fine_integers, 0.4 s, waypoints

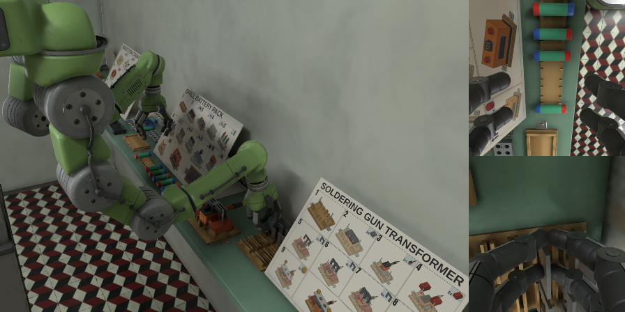R 582 -157 55, 29 0 -96, 96 0 29, 0, tips 18 -5 147, 18 7 147, -18 7 147, -18 -10 146. L 442 369 154, 0 0 -100, -100 1 0, 66, tips 18 41 146, 18 -41 146, -18 -41 146, -18 41 147. Base. Camera -44 -915 787, 49 74 -47, 85 -52 6
58188,-15721,5546,20608,20638,3147,0,1845,-489,14700,1842,735,14674,-1842,703,14661,-1842,-979,14631,44206,36889,15410,-22076,22306,13,6572,1842,4105,14637,1842,-4067,14630,-1842,-4092,14633,-1842,4093,14673,0,0,0

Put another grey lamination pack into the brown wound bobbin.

58174,-15786,5729,21038,21076,2303,0,1845,-215,14432,1842,385,14418,-1842,138,14429,-1842,-409,14409,44176,36846,15381,-22075,22305,16,6646,1842,4096,14635,1842,-4142,14630,-1842,-4126,14635,-1842,4126,14675,1,-13,-2
